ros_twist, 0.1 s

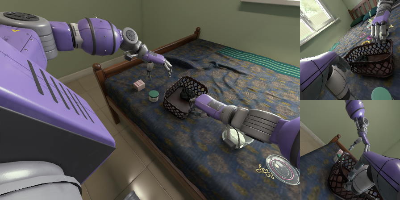R 562 164 74, 21 44 -87, 0 89 45, 0, tips 15 36 125, 21 50 125, 4 51 124, -13 54 121. L 587 388 121, 15 -13 -98, -72 66 -20, 83, tips 15 3 125, 21 -96 125, 4 -96 125, -13 -97 122. Camera 221 59 459, 47 51 -72, 74 -68 0

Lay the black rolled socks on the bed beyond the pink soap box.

right_twist: {linear: {x: 0.000, y: 0.001, z: 0.000}, angular: {x: 0.00, y: 0.00, z: 0.00}}
right_gripper: {position: 0.000}
right_thumb: {thumb_x: 0.000, thumb_y: 0.000, thumb_z: 0.000}
right_index: {index_x: 0.000, index_y: 0.000, index_z: 0.000}
right_middle: {middle_x: 0.000, middle_y: 0.000, middle_z: 0.000}
right_ring: {ring_x: 0.000, ring_y: 0.000, ring_z: 0.000}
left_twist: {linear: {x: 0.037, y: -0.095, z: -0.004}, angular: {x: 0.26, y: -0.32, z: -0.57}}
left_gripper: {position: 0.083}
left_thumb: {thumb_x: 0.000, thumb_y: 0.000, thumb_z: 0.000}
left_index: {index_x: 0.000, index_y: 0.000, index_z: 0.000}
left_middle: {middle_x: 0.000, middle_y: 0.000, middle_z: 0.000}
left_ring: {ring_x: 0.000, ring_y: 0.000, ring_z: 0.000}
